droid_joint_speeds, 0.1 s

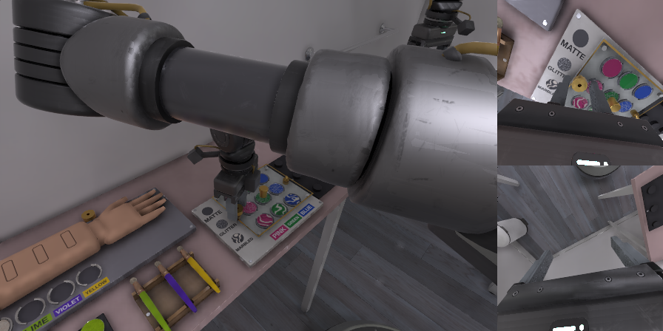R joints 120 36 -117 109 -75 20 159, 506 -279 229, 0 0 -100, 0 100 0, 110. L joints 95 46 -117 122 -68 -9 21, 422 309 41, 0 0 -100, 63 -78 1, 37. Torso joints 721. Base. Camera 20 497 521, 69 -37 -63, -45 -89 2

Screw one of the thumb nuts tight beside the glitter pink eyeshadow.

[0.00, 0.00, 0.00, 0.00, 0.00, 0.00, 0.00, 0.00, -0.10, 0.01, 0.17, -0.02, -0.15, 0.00, 2.24, 0.66, 0.000, 0.000, 0.000, 0.00]
